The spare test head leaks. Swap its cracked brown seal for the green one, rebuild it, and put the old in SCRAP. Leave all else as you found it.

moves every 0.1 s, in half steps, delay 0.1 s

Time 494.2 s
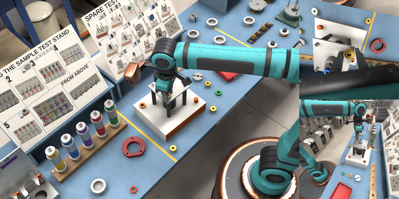C553 R499753443500600499453500412033

R502496499503648500500
R501498499501650499500
R501498498501650498500
R503498499500644500500
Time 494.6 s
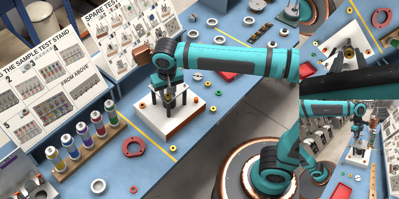C553 R499753443500600499403500476033

R502498500500616500500
R502498500500582500500
R502498499501546498500
hold
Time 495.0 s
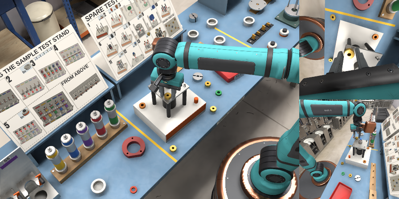C553 R499753443499600499407500538033

hold
R502498499500500500467
hold
hold
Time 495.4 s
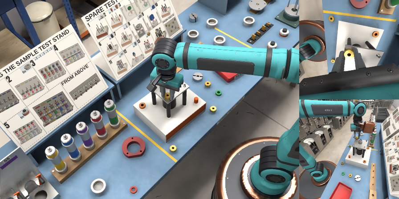C553 R499753443500600500410500543024

hold
R502498499500492500500
R502498499500454500500
R502496499500410500500
R502496499499376503500
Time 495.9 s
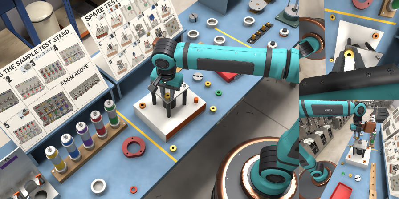C553 R499753443500600500405500531024

R502496500499360502500
R502496500500356502500
R502496500500354502500
R503496499499354502500
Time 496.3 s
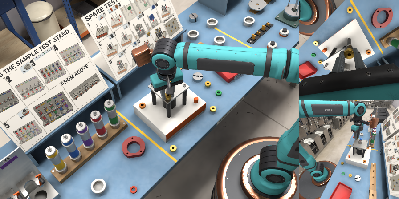C553 R499753443500600500410500457024

R503494499499354502500
R503494500499354501500
R503494501498354501500
R502494499498354501500
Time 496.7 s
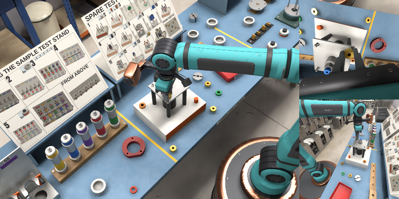C553 R499753443500600500470500405024

R502494500500354500500
R502494500500354500500
R502494500500354500500
R502492501498354499500
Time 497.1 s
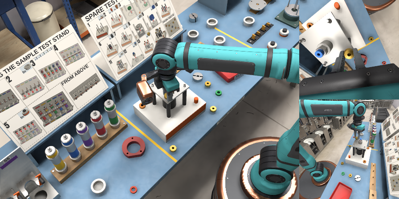C553 R499753443499600500550500413024

R503492500500354500500
R503492500500354500500
R503492501500360500500
R502492499500392500500
